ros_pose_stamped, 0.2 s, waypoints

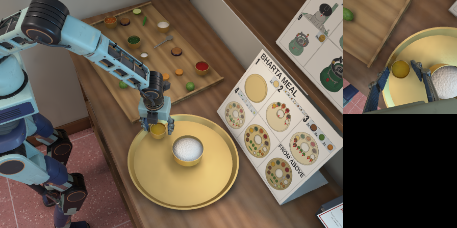R 463 -262 40, 10 14 -99, 82 -57 0, 74. Base. Camera 181 -1020 1151, 25 56 -79, 91 -41 -1
pose: {position: {x: 0.4629, y: -0.2615, z: 0.0401}, orientation: {x: -0.884, y: -0.460, z: -0.076, w: 0.041}}
gripper: {position: 0.0739}
base: {forward: 0.0000, left: 0.0000, turn_left: 0.000}

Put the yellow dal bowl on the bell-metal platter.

pose: {position: {x: 0.4629, y: -0.2616, z: 0.0403}, orientation: {x: -0.884, y: -0.460, z: -0.076, w: 0.041}}
gripper: {position: 0.0499}
base: {forward: 0.0001, left: 0.0000, turn_left: 0.000}
